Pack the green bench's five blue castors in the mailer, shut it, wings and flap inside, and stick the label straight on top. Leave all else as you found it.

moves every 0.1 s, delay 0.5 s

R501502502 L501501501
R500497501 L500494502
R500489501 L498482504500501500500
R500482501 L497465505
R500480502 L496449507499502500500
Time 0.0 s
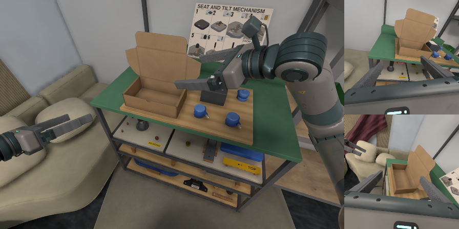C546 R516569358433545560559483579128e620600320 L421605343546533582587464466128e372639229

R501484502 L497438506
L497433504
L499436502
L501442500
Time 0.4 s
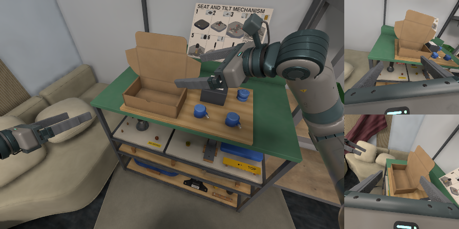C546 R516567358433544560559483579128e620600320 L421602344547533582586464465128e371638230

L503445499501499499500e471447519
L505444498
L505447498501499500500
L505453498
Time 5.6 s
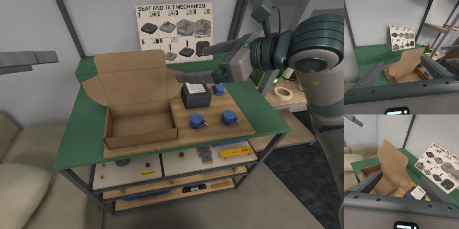C547 R517564354434546560560484579122e620594318 L422553339547534581587465465128e343593249

R512542499490508494489 L504518516496519515486
R511539499490507495500 L504518516497519515500
R512542499490508494490 L504518516497519515486
R513552499487510493500 L504517516496519515500
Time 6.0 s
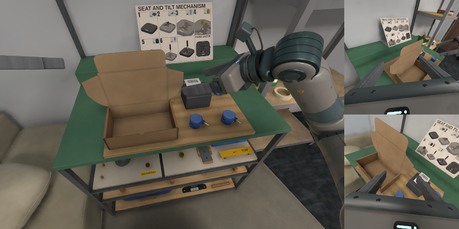C547 R522581355445561557567492574095e621598315 L423558344555544571583475451106e343588252

R514560499485511492500e498510496 L503517517496519516486
R512557498485511493500e499507497 L503517517496519516500
R510547498488509494500e502500499 L503518517496519516486
R507529498493506496500e501497501 L502517516497519516500
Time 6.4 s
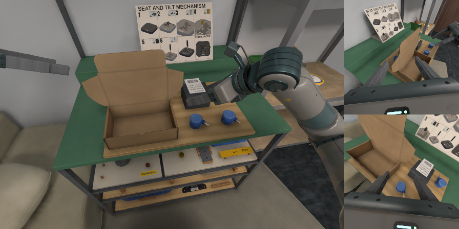C547 R525596356455571554573496568074e621602313 L424563350560556557574486435077e345585262

R504515498e501496501 L502517515497519516492
L501517514497519516500e521482537
L501518514496519515500e517476531
L500518512496519515500e515471528
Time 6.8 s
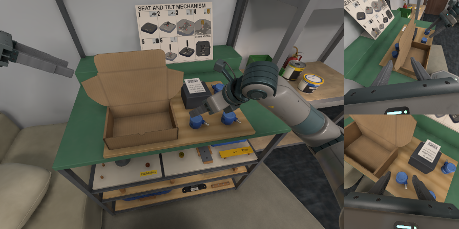C547 R529613355467582546581500559074e621606311 L425569356560569540560494420049e350583276

L499518510496518515500e513473523
L499517506497516513500e512477520
L499514503498512510500e509483514
L499509501499508507500e505487508
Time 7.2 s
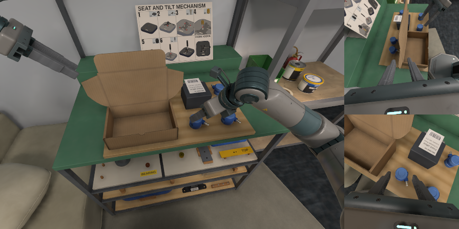C547 R530619355471585544583500556074e621605311 L425575361554580525542499409040e357580289

Le504493506
hold
L500501499
hold
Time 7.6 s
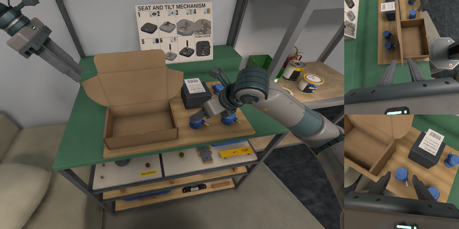C547 R530619355471585544583500556074e621605310 L425580364545589511523500403040e361572296

hold
hold
hold
R500501498 L500501497
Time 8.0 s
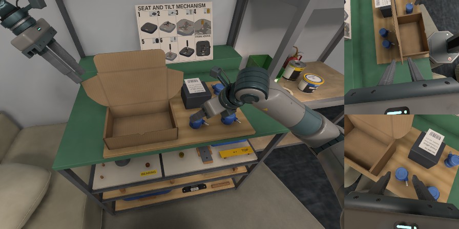C547 R530618355471585544583500556074e621605311 L425582365541591508518500402040e362569298

R500500497 L500501496
hold
L500500497
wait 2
R499509502
R496517506
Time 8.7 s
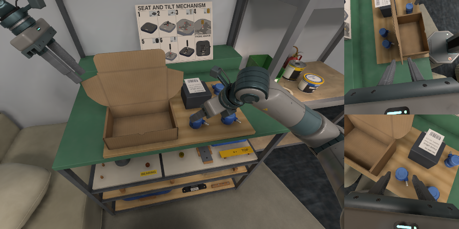C547 R530618355471585544583500556074e621605311 L424582364541591508518500402040e362569298

R493526509
R492531511
R492530510
R493525509500500500500
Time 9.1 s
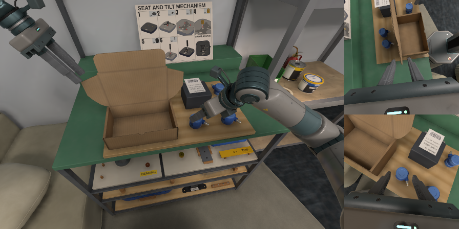C547 R530618354471585544583500556074e621605311 L424582364541591508518500402040e362569298

R495518506
hold
R500505501
hold
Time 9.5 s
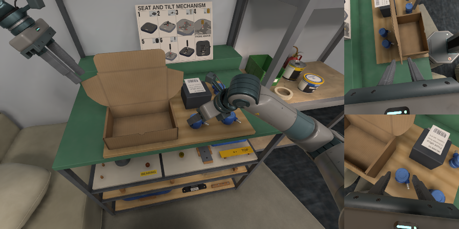C547 R528626358471585543583500556074e620609309 L424582364541591508518500402040e362569297

hold
R500501499500500500466
hold
hold
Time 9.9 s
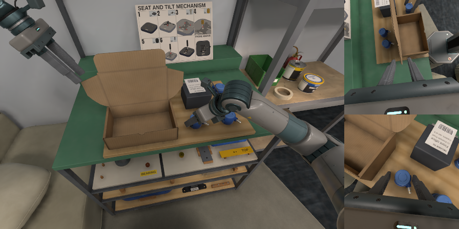C547 R526631360471585543583500556074e618612308 L424582364541591508518500402040e362569297

hold
hold
hold
R501490500 L490502499500501499500e494495493
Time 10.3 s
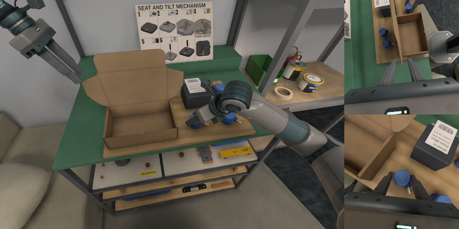C547 R526632360471585543583500556054e619612308 L424582364541591508518500402040e362569297

R499479500 L479505501500502497503e489490488
R492465501 L471510508500502496500e486487484
R484457503 L472516516501503494508e491491490
R473453505500499500500e472465539 L481522528501503494500
R465454508e470456542 L495529536502502494508
R457460508e470449542 L514533540502502494500
R452469508500499501500e462457537 L530535539502501493508
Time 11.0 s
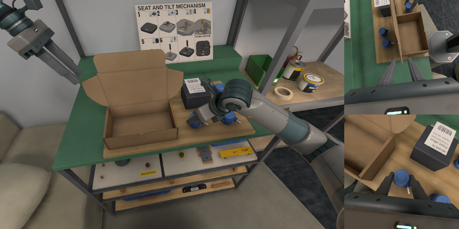C547 R526630360471585543583500556054e618611309 L422582364542590508517500402043e360569295

R447481507e454472531 L543534535502501493500
R442492505500498501500 L551533531502500493506
R440500504501498500500 L556533528502500493500
R441504503 L557534525501500493500
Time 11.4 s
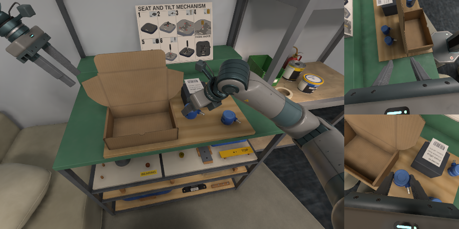C547 R519616362471585543583500556054e611602320 L415588372549587507514500401059e359568294

R450506502 L556536523501500493500
R461505500 L553536520501500493500
R477503499 L544534516501500494500
L533529511501500495500
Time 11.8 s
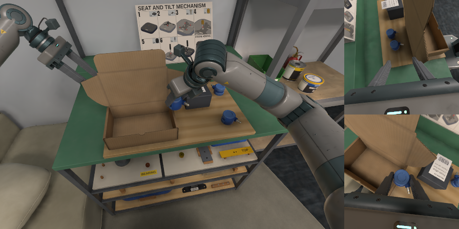C547 R502608364470586542582501557054e597591330 L426599384556583507513500401073e367574302

R497501499 L520519506
hold
hold
hold
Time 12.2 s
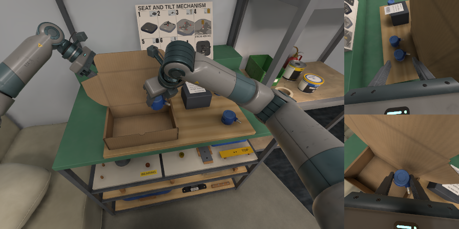C547 R485609365470585542581500558054e581591334 L444611392562578507512500401073e377582309

hold
hold
hold
R501513499 L501500499
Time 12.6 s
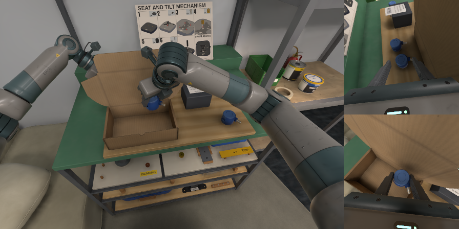C547 R482609365470585543581500558054e578591335 L452618395565575508512500401073e381587311

R501526499 L502502499
R501540499 L507510500
R502547500 L513519501
R502547500 L518525502
R502541499 L518525502
R501528499 L514519501
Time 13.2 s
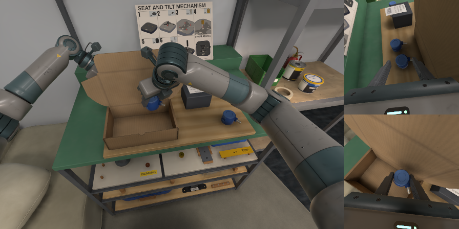C547 R482610365470585543581500558054e578591335 L452618395565575508512500401073e381587311

R501515499 L508512500
hold
hold
L501501499
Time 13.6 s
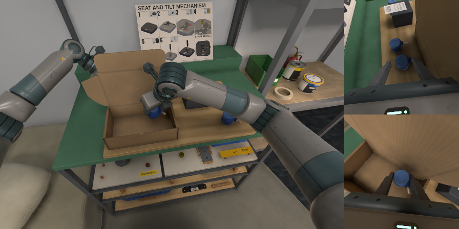C547 R482624366470585543581500558054e580600331 L455623396565575508512500401073e383590311

R500501499500500500511 L501501499500500500467
L501500499
hold
R501500499
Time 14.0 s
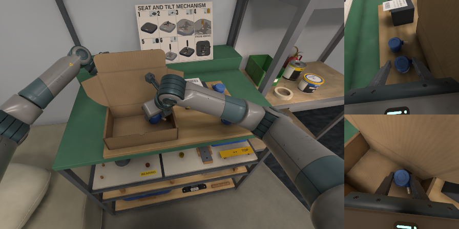C547 R482631365470585543581500558054e582604329 L458628396565575508512500401073e385592312

hold
hold
hold
hold
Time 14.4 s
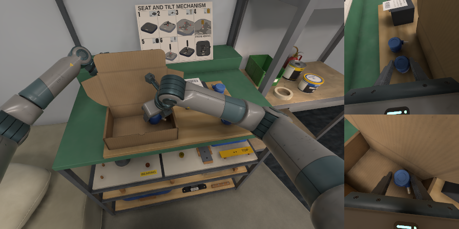C547 R482631366470585543581500558065e581604329 L458628396565575508512500401052e385592312

hold
L501499499
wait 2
R501488499 L500491499
R502475499 L496482498500499500500
R507463498500498500500 L484478496500496501500
R515460497499495500500 L470479493499492501500
R530460496499491499500 L455483490499488502500
R545464495499488499500 L444485487499485502500
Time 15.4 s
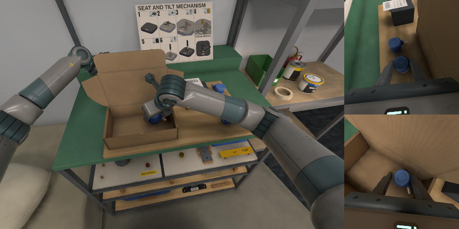C547 R482631365470585542581500558065e581604329 L458628396565575508512500401052e385592312

R558471499499486498500 L438487483499483502500
R565480504498485499503 L436489478498482503500
R566488514498485499500 L438490472498480503500
R564494523498484499504 L441491467498479503500
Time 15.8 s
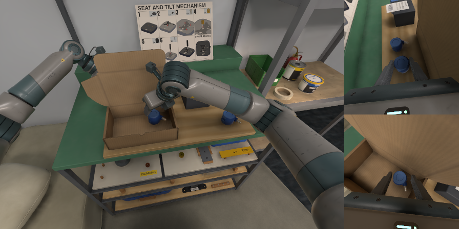C547 R485620365468585541579500561065e582598331 L452621395564576511517499402052e382589310

R557498534499484499500 L447491460499478503500
R550501544499483499500 L455490454499478504500
R537502553499483500500 L467489449499477503500
R523503558499483500503 L479487447499477503500
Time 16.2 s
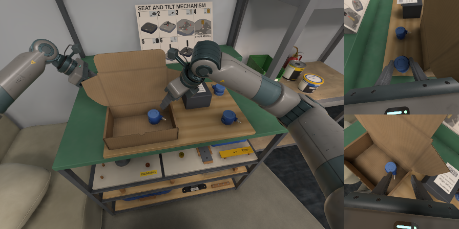C547 R502611366464587535569500572068e599591329 L433617390559578522536499407052e368587299

R503504559500484501500 L494486448500477502500
R483505555500484501500 L508485449500477501500
R464506548500485501500 L524484454500476500500
R449506539501486501500 L536484461500476500500
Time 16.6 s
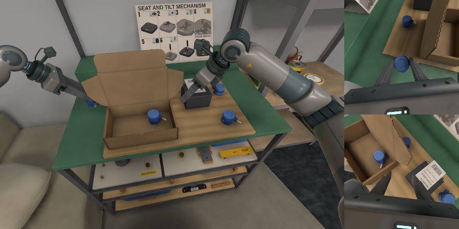C547 R520610377459588526555501584069e615588323 L415614377549580535558500419052e353583280

R438507529501487501500 L548485471500476499500
R432509519502488502503 L556487481501477499500
R430511508503489502500 L562489490501477499500
R431515499503490502500 L565491496502478499500
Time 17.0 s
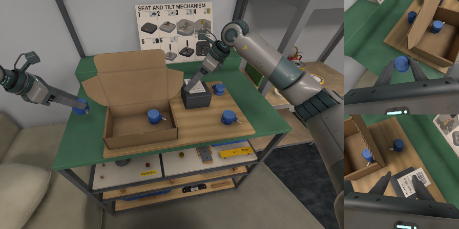C547 R521611396454587516538503592072e609585327 L413609361536581546577502437052e343576263

R441516493503491501500 L567493499503478499500e563515590
R455515491503493501500 L568496499503479499500e569504588
R473511492 L568499498503479499500e574487584
R487506494 L568502496504480499500e576472577
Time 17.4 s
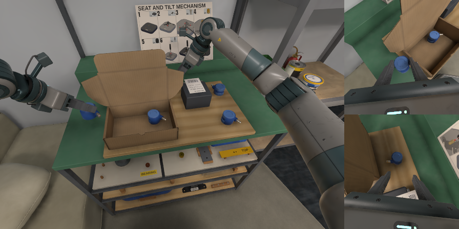C547 R502613406450586509524503597075e589581336 L428605352522581554591502459052e345577268

L567504494504481499500e579462569
L564505492504481499500e582457561
L554505492504484499500e574460548
L542504493503487499500e560466534
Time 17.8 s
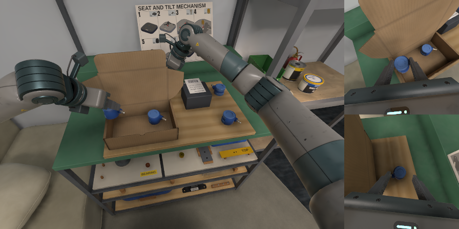C547 R484618404449586506514501599075e574582338 L450603352510580560598501482052e363582295

L526503495502492499500e537478519
hold
hold
L501500498
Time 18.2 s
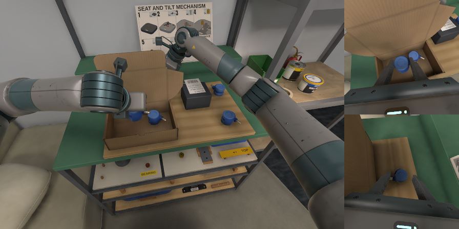C547 R481619403448585507513500599075e572583338 L471605350497577564600501504052e388573319

hold
hold
L500513499e496494499
R500502499e497500500 L500527499e496489499
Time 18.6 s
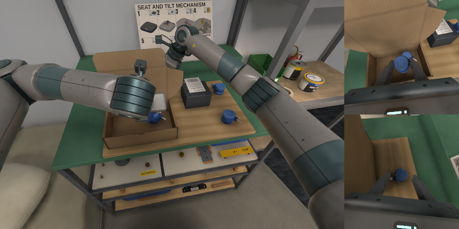C547 R481618403448585507513500599075e572583338 L479604349491575565599500513052e404564328

R496510499e494502500 L499541499e497487499
R491518500e494500499 L499547499e500488500
R488526500e486509498 L499547498e502491501
R487526501 L499541498e504492502
R490520500 L500528498e503494502
